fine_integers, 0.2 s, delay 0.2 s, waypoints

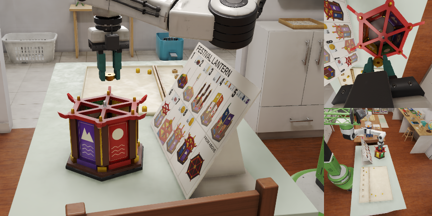R 744 84 221, 0 0 -100, 98 21 0, 29. Base. Camera 767 1096 557, -15 -91 -39, -99 15 2
74439,8389,22069,19665,24462,-51,2878,0,0,0

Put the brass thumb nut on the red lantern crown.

75814,13439,22269,16114,27004,52,0,-1,-13,-1
